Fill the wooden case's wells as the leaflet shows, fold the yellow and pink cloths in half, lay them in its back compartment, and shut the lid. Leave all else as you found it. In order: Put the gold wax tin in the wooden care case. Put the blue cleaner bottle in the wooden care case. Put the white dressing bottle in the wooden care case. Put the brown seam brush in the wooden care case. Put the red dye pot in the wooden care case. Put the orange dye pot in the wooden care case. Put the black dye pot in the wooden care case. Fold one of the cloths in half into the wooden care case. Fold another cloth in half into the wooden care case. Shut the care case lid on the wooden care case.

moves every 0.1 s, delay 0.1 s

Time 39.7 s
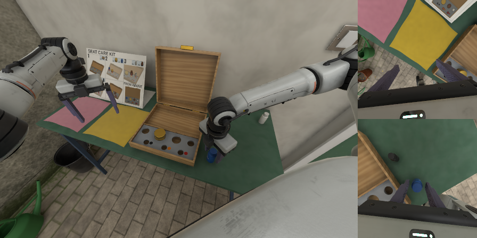C547 R537626316512599507552500415056e598531314 L416601349500600500591500540128e431536275 E476546

hold
hold
hold
hold
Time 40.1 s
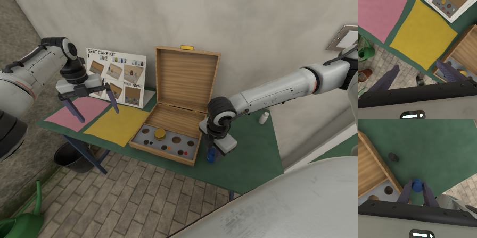C547 R537626316512599507552500415035e598531314 L416601349500600500591500540128e430536275 E476546

R500497500
R499483500
R495469502500499500504
R482465509500495500500
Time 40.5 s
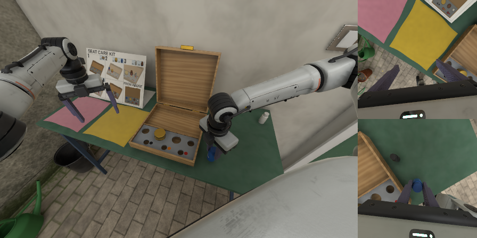C547 R537621316512599507552500415035e599530314 L416601349500600500591500540128e430536275 E476546

R468468515500491500500 Le504499501
R459473520500489499500
R456478521500489500500
R454481521500488501500e459488512
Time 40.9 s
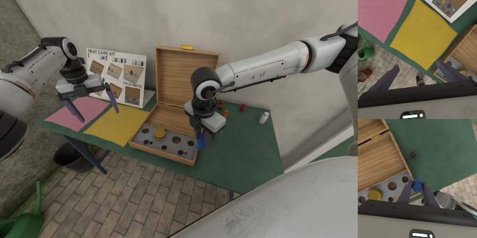C547 R522608323512599508563499423035e589523318 L416601349500600500591500540128e430536275 E476546

R453484522500488501500e458490510
R452489523501488501500e457494508 Le504499501
R452495522501487501500
R451501523501487501500
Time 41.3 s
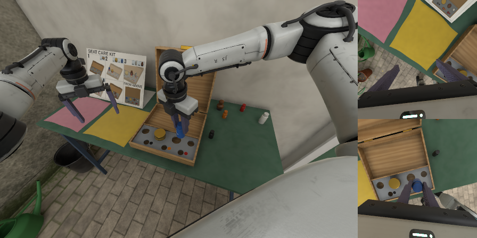C547 R501602333510599510577499436035e570519322 L416602349500600500591500540128e430537275 E476546

R452507523501487501500
R452512522501488501500 Le505499501
R453517522501488501500
R454520522501488501500
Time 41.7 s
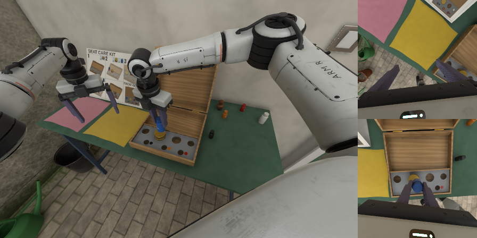C547 R479605342507599511588499452035e550523324 L416602349500600500591500540128e430537275 E476546

R456521521501488501500 Le504499501
R465522518501490501500
R475522513501493501500
R487514508
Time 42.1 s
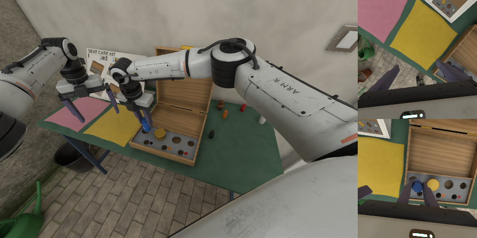C547 R462615350505599511594499466035e531532320 L416602349500600500591500540128e430537275 E476546

R496505504 Le505499501
R500501502501500500500
hold
hold
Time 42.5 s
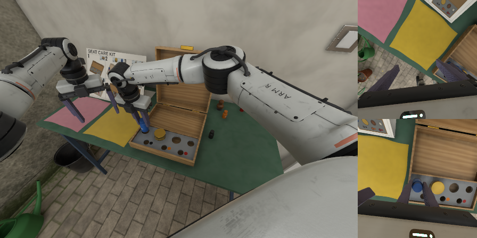C547 R460617352505599513595500468035e526535319 L416601349500600500591500540128e430537275 E476546

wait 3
R501500500
Le504499501
hold
hold
